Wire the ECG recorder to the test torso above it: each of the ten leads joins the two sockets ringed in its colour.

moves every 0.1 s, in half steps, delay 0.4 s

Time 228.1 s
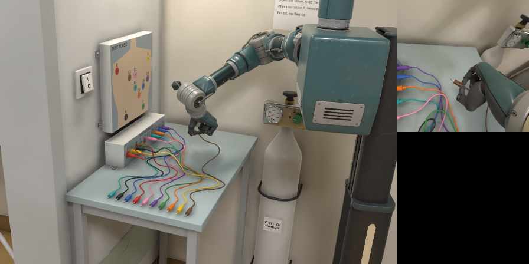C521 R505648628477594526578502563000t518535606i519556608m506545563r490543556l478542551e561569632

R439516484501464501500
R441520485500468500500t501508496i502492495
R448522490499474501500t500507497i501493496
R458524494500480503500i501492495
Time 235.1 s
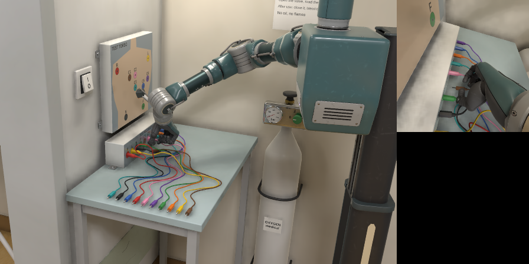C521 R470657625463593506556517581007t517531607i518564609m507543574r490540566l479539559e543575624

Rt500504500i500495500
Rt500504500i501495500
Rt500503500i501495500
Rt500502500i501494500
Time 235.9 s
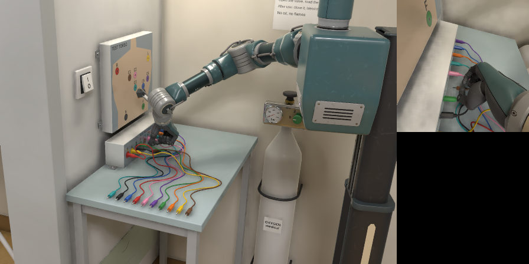C521 R470658625462592506558519579001t517535607i518558608m507543574r490540566l479539559e543575624

Rt500504500i501495499
Rt500504500
Rt500505500
Rt500506499i500497498
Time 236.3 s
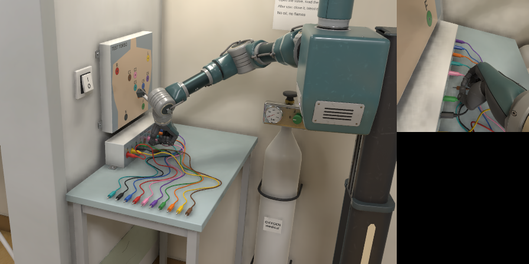C521 R470658625462592506558519579000t517538606i519551608m507543574r490540566l479539559e543575624

Rt501502498i500500498
Rr500500499
Rt501500498i501500498
Rt500498500i499503500
Rt500494501i499508500r500500501
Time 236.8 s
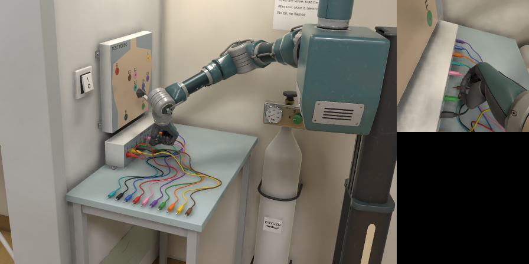C521 R470658625462592506558519579000t517540608i519551609m507543574r490540566l479539559e543575624

Rt500493500i498510500
Rt500494500i499509500
Ri499506500
Ri499504501
hold
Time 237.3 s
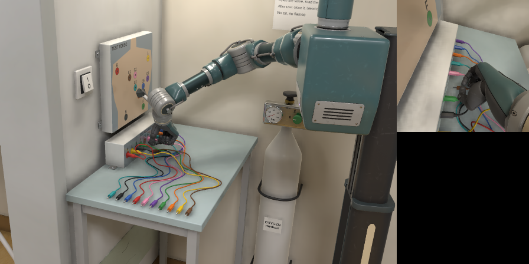C521 R470658625462592506558519579000t517536607i519557607m507544574r490540566l479539559e543575624

hold
R501502499
R503506497t500505500i500496500
Ri500495500
Ri500495500
Ri501495500
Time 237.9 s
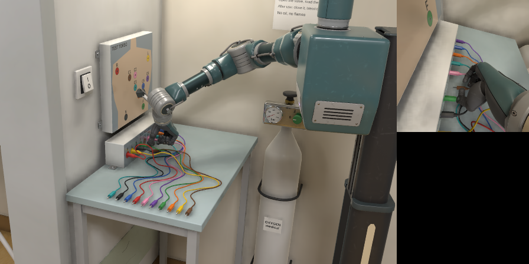C521 R470658625462592506558519579007t517532607i518564608m507544574r490540566l479539559e543575624

Ri501495500
Ri501495500
Rt500503499i500495499
Ri500495499
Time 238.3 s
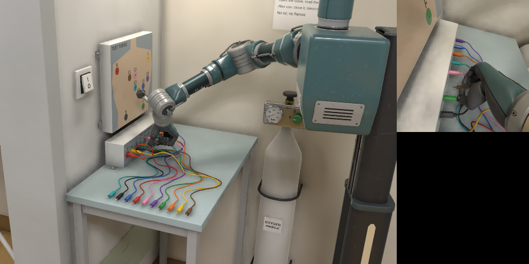C521 R470659624462592506558519579001t517535607i518559608m507544574r490540566l479539559e543575624

R501498499t500503500i500495499
Rt500504500i501496499
Rt500505500
hold
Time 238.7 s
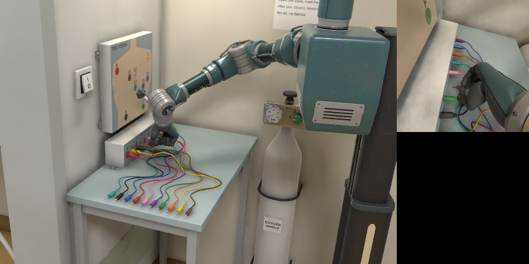C521 R470659625462592506558519579000t517537607i519553608m507544574r490540566l479539559e543575624

Rt500506499
hold
Rt501507498
Rt501503497i500498498
Rt502507495i501493495m500500499r500500498l500500499
Rt502512492i502488492m500500497r500500497l500500497
Rt503517489i503484489m500500497r500500497l501500497
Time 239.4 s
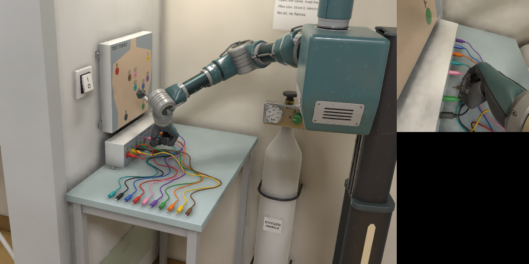C521 R470659625462592506558519579000t517541608i520552609m507543574r490540566l479539559e543575624

Rm500500497r500500497
Rm500500497r500500497l501501498
Rm500500497r500500497l501501498
Rm500500497r500500497l500500498
Rm500500497r500501497l500500498
